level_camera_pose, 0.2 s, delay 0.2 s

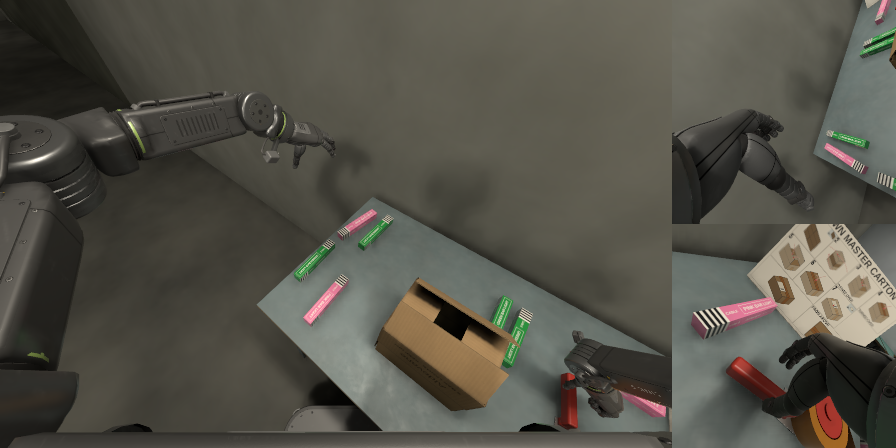R 620 756 73, 0 100 0, 86 0 -51, 50, tips 13 8 105, 20 71 105, 5 71 105, -8 34 55, -18 33 50. L -56 376 529, 5 95 30, -94 15 -32, 81, tips 12 11 103, 17 -89 104, 3 -90 106, -11 -90 102, -24 -87 86. Base. Head 0 50. Camera 837, 0 77 64, 100 0 0
R655689268500600500586500449050t500500500i500500500m500500500r500500500l500500500 L486594382505595530406515468081t500500500i500500500m500500500r500500500l500500500 B500500500 E500500

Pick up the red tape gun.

R655699268500600500586500449050m500499500l500499500 Lt500501500r499500500l500499499
